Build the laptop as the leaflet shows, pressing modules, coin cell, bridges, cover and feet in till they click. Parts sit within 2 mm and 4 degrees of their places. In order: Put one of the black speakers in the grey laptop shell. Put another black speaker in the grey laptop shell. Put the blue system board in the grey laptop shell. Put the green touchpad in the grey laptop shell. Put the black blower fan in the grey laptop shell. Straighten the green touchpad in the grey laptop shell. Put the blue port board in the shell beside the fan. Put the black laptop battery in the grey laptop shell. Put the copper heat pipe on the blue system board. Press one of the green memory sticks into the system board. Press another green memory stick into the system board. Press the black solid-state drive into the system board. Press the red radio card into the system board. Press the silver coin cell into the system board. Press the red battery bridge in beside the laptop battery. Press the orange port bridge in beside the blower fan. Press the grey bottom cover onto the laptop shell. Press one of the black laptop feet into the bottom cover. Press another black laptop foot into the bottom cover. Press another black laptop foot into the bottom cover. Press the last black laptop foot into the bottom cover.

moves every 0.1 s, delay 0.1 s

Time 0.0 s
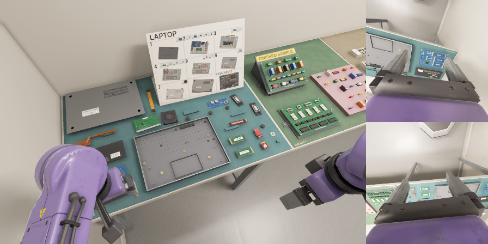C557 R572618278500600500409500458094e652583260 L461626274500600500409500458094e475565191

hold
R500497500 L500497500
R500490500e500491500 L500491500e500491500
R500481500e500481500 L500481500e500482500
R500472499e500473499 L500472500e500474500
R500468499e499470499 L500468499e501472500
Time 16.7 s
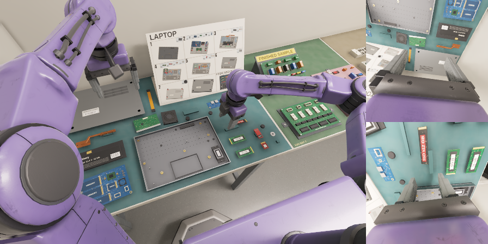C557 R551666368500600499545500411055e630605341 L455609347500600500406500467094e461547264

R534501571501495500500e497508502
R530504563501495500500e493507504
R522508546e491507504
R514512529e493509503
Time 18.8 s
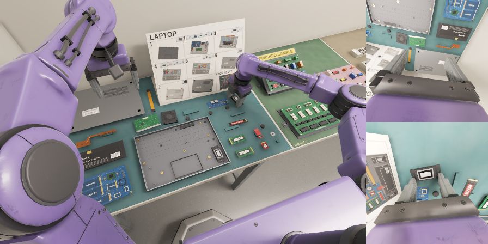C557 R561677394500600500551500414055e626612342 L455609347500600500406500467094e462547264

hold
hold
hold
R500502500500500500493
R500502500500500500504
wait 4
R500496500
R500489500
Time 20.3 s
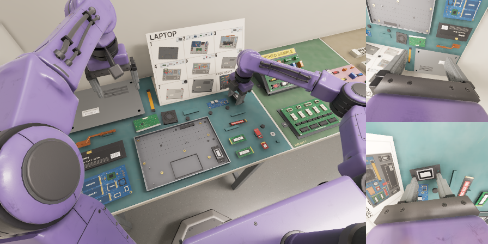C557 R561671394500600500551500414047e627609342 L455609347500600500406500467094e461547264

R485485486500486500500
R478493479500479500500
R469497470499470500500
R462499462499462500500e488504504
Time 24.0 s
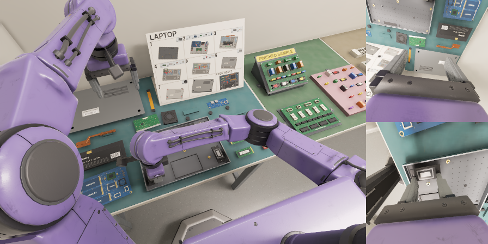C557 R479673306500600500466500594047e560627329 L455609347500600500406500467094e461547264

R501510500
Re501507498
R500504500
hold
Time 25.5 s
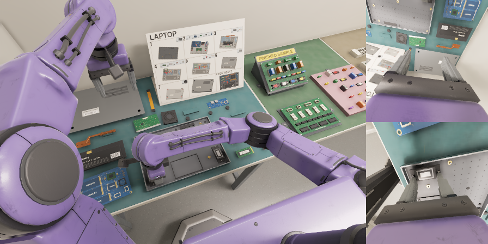C557 R479675306500600500466500594051e560629328 L455609347500600500406500467078e461547264

R501481500501501500500 L500525500
R502473502 L500541499
R511471508500504500500e509483511 L496558493
R521473517500508500500e519486516 L491568485
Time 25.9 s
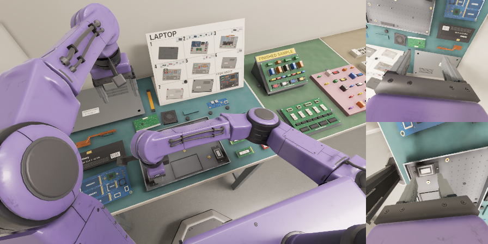C557 R480668307499600500467499595051e560624330 L454621347500600500406500467078e460548265

R537482529500515500500e538490524 L481573468500499500500
R550491539500520500521e550492527 L472574451500498500500
R561497547499524499500e564493528 L465573437
R566499550499526499500e568496523 L461572429501497500500
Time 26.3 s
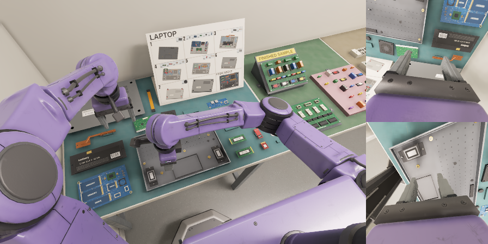C557 R496663321499600500490500599072e575621339 L445648330500600500406500465078e453549260

R568500552499526499500e572495518 L460564426
R568500552500526499500e571497511 L459553426500497500500
R568501552500527499500e570494506 L460535427
R568500552500527499500e567495500 L461519430500497501500
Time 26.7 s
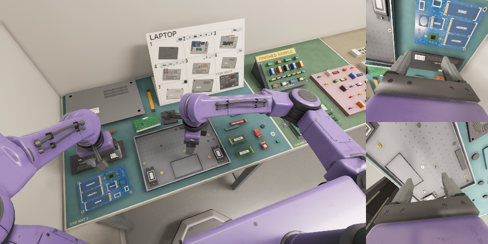C557 R518663339499600500520500598072e598620345 L433665306501600500407501462078e444550249

R565500549500525499500e562494496 L467510441
R559500545500523499500e552495493 L475508455
R546501535500518499500e538496493 L484510473499499501500
R531501525500512499500e525498494 L491512487
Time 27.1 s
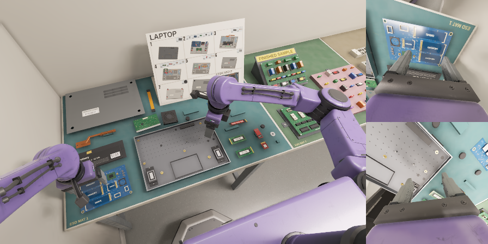C557 R535663353500600500543500590072e617618344 L426668291500600501408500461078e442550237

R517501514500506499500 L496511496
L498508499
R503500501500501500500 L499504500
hold
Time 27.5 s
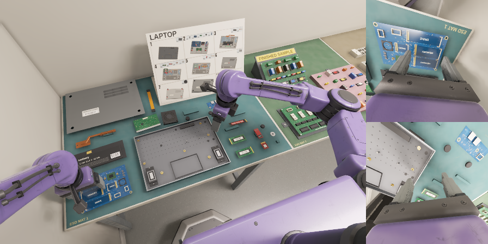C557 R538663356500600500547500589072e620618343 L425671290500600500408500460078e441551239

hold
R500500500
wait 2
L500502500
L500504500500499499500
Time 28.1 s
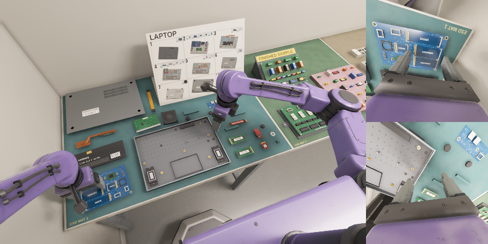C557 R538663356500600500547500588072e620618343 L425671290500600500408500460078e441551239

L500509500
L500513500
L500514500
L500512500
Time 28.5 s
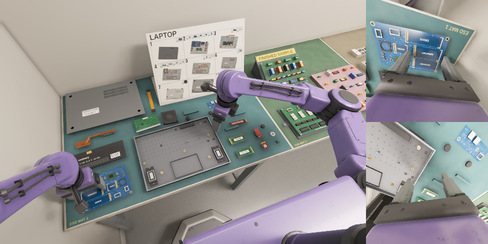C557 R538663356500600500547500588072e620618343 L425675290500600500409500460078e439553242

hold
hold
hold
hold
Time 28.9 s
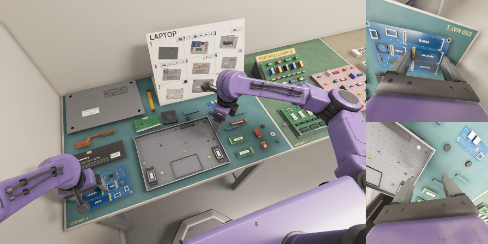C557 R538663356500600500547500588072e620618343 L425676290500600500409500460078e439553243

L500502500500500500488
hold
hold
hold
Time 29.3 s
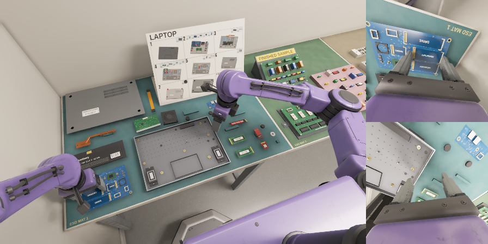C557 R538663356500600500547500588072e620618343 L425676290500600500409500460071e439553243

hold
L500502500500500500494
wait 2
L500497500
L500490500
L501480501e505493484
L505473503
L516474512500501500500
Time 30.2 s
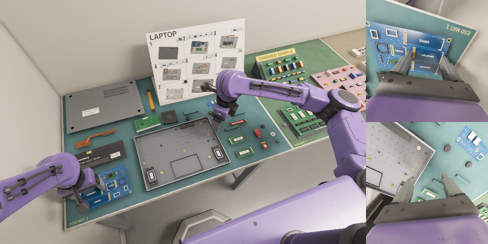C557 R538663356500600500547500588072e620618343 L425671291500600500409500460071e440551239

L529479523
L545488537500502500500
L556494546500503500500
L564498551e522499546
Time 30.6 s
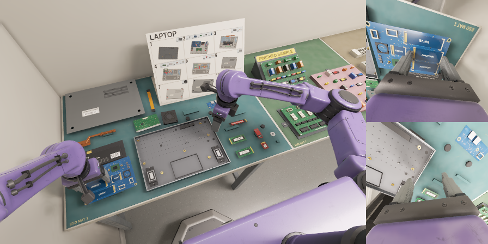C557 R538663356500600500547500588072e620618343 L437666301499600500408499461071e446548246

L567499553501503499500
L568500554501503499500
L566501553501503499500
L561502549500503499500
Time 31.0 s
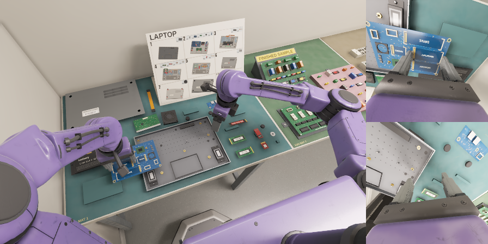C557 R538663356500600500547500588072e620618343 L455666317499600500407499464071e455549263

L553504542
R500500500 L537507529501502499500
L521510516
L508511507
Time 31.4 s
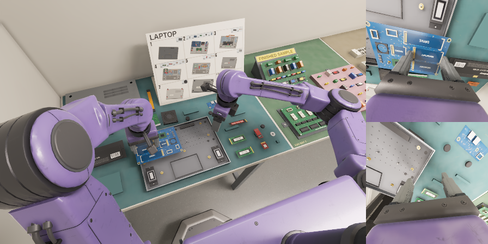C557 R538663356500600500547500588072e620618343 L470667330499600499406499466071e462552274

L502510502
L500507501
hold
hold
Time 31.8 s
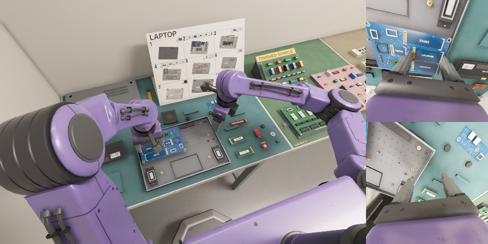C557 R538663356500600500547500588072e620618343 L472671332500600500406500466071e463553276

hold
L500501500500499499500
L500504501
L500507501
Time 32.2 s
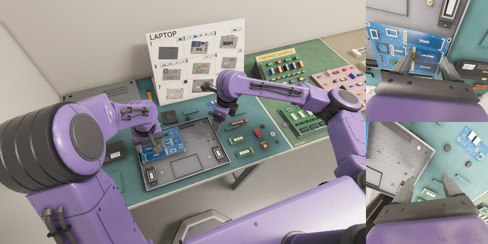C557 R538663356500600500547500588072e620618343 L472671332500600500406500466071e463554276

L500510501
L500511501
L500510500
L500507500
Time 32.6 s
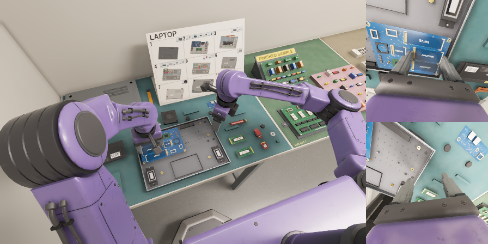C557 R538663356500600500547500588072e620618343 L471674332500600500406500466071e463556278

hold
hold
hold
L500501500500500500510
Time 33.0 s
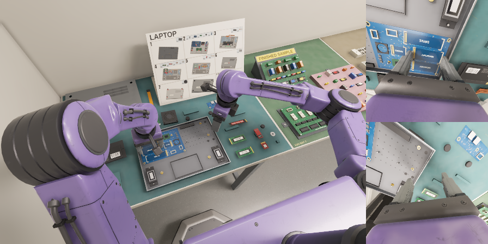C557 R538663356500600500547500588072e620618343 L471675332500600500406500466071e463556279

L500501500500500500505
hold
hold
L499498500
L499492499
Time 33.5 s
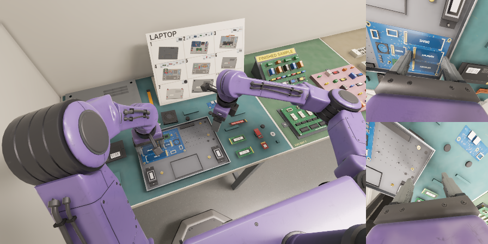C557 R538663356500600500547500588072e620618343 L472675332500600500406500466076e463556279

L500484500e495493490
L501476500
L501476504500506500500
L500480510500514500500
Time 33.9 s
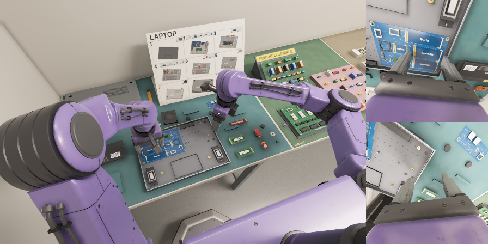C557 R538663356500600500547500588072e620618343 L472669332500600500406500467076e462553275

L500488519500525500500
L501494528500536500500
L501498534500544500492
L501499537500550500500
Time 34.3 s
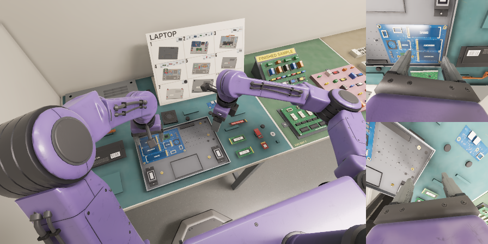C557 R538663356500600500547500588072e620618343 L472666338500600500400500495076e457557277

L501500538500552500500
L501500538501552500500
L501500538501552500500e489534519
L501500538501551500500e492535519
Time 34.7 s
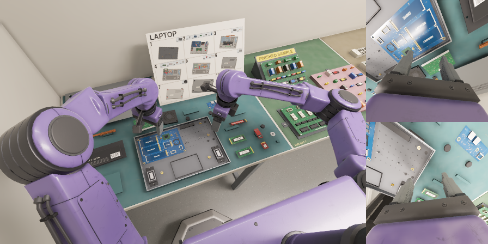C557 R538663356500600500547500588072e620618343 L471666351500600500414501551068e452568283

L501502535501547500500e496533519
L500504530501540500500e500529518
L501508522501530500500e502523514
L501511513501518501500e502517510
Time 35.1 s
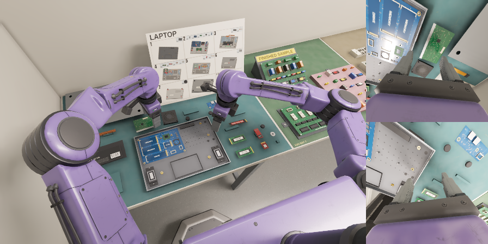C557 R538663356500600500547500588072e620618343 L471667363501600500455501589068e451578289

L501513506
L500513502500503500500
L500510500
L500506500500500500500
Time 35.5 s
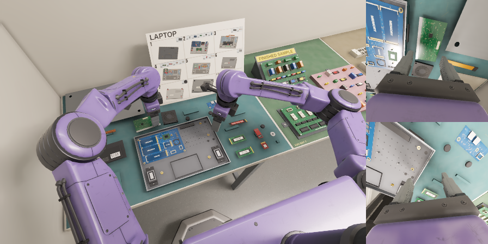C557 R538663356500600500547500588072e620618343 L471671365500600500462500592068e451582291

hold
hold
hold
L500501499
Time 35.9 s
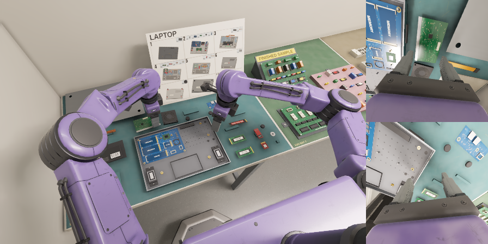C557 R538663356500600500547500588072e620618343 L471672365500600500461500592068e452582291

L499503499
L499508499
L499512499
L499513500
L500511500
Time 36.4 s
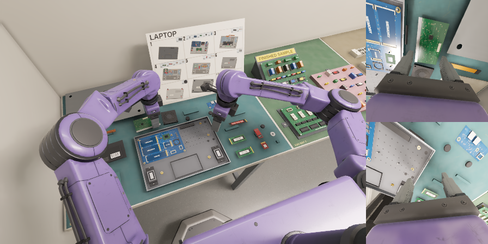C557 R538663356500600500547500588072e620618343 L471675364500600500461500592068e452583291

L500507500
hold
hold
hold
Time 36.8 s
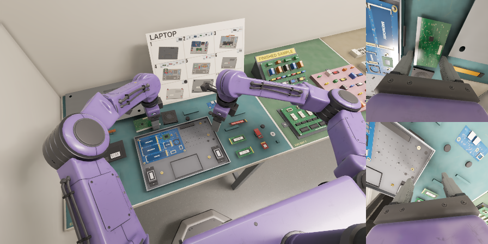C557 R538663356500600500547500588072e620618343 L471677364500600500461500592068e452584292

L500500500500500500488
hold
hold
hold
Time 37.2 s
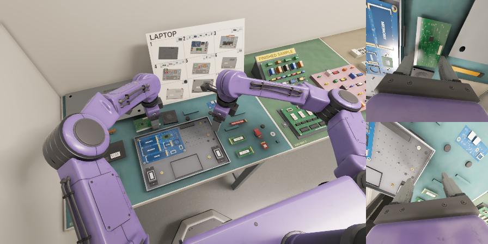C557 R538663356500600500547500588072e620618343 L471677364500600500461500592061e452584292

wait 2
L500493500
L500487500
L501478499
L504474495
L512474484
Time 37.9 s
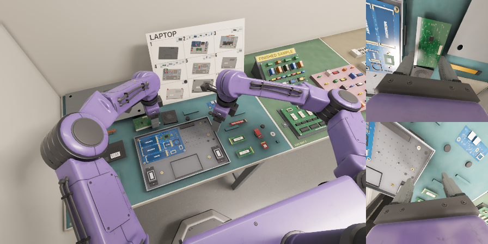C557 R538663356500600500547500588072e620618343 L471672364500600500461500592061e452581290

L523480471500501500500
L536488456e497470481
R499500500500501500500 L546494444500502500500e500470481
R493500502500504500500 L552498437
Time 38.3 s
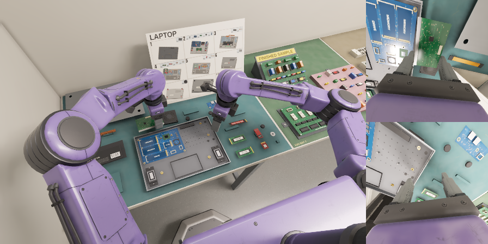C557 R538663356500600500547500588072e620618343 L479666355500600501462499593061e451571285

R482500504500509500500 L554500434499502499500
R462500509500519500500 L554500433499502499500
R442500515500528500500e443493510 L553501434499502499500
R427499519500536500500e425490508 L549502438499502500500
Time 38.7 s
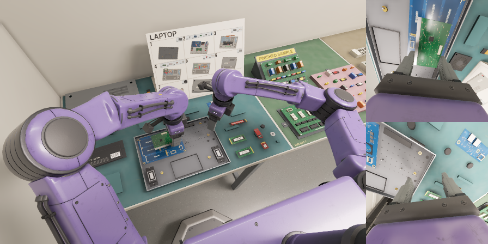C557 R528663358500600499561500579072e610616345 L500666332500600501464499593061e457561280

R419500520500539500500e417490501 L543505445499502500500
R418503520501540500500e412489493 L531509461
R421507519501539500500e413492483 L519512476499501499500
R436513515502532501500e428499480 L509514489
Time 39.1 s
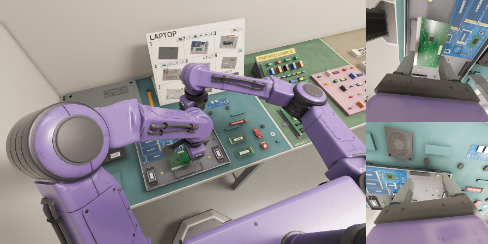C557 R502664364501600499589500545072e582613343 L512668318499600501466499594061e464556279

R453518511502523501500 L503513496e503506508
R474521506501513501500 L501510499
R488519503
R497514502
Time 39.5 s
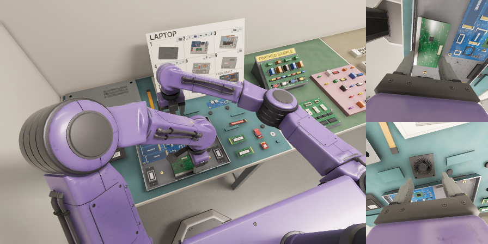C557 R490669366501600499597499526072e568615336 L513671317500600500466500594061e465557281

R499509500 L501500500
R499505500
hold
R500501500
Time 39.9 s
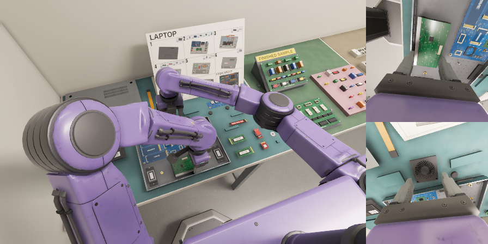C557 R489672366500600499597500525072e567616336 L513672317500600500466500594061e465557281

hold
hold
hold
R500501500501500500500 L500500501
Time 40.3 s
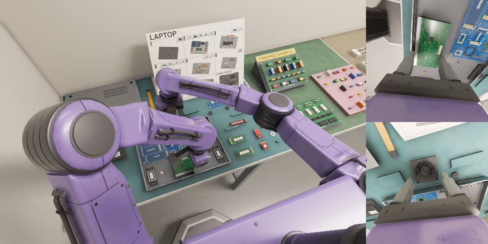C557 R489673366500600499597500525072e568616336 L513672317500600500466500594061e465558281

R499503500 L499501502500500501500
R499507500 L499504502
R499511500 L499506502501500501500
R500512500 L500506501
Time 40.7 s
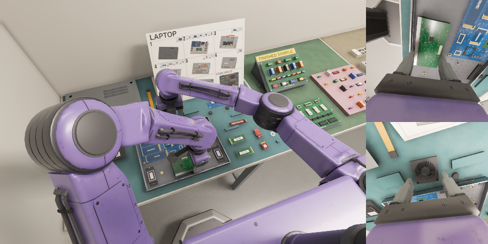C557 R489675366500600500597500525072e567617336 L513673318499600500466499594061e466558282

R500510500 L500505500
R500506500 L500505499
R500503500500500500484 L500505499
L500505499
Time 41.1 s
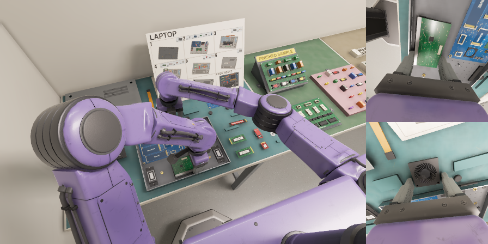C557 R489677366500600500597500525063e567618336 L513675318499600501466499594061e467558283

hold
L500503500
R500500500500500500492
hold
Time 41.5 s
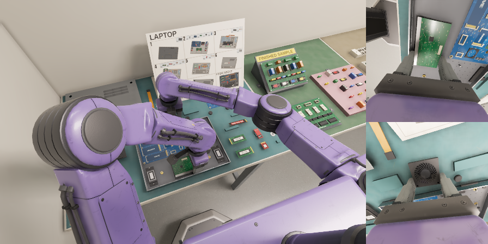C557 R489677366500600500597500525063e567618336 L513675318500600500466500594061e467559283

hold
L500500500500500500500
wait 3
L500500500500500500510
L500502500
R500498500
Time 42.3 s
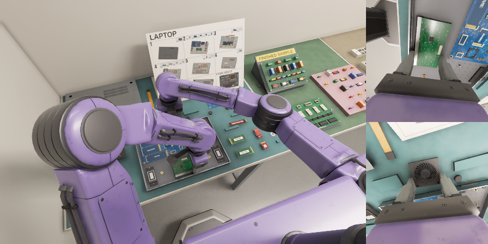C557 R489677366500600500597500525063e567618336 L513675318500600501466499594071e467559283

R500493500
R502485498 L501499499
R505476495 L501491499500500500492
R514472486500498500500 L496481495
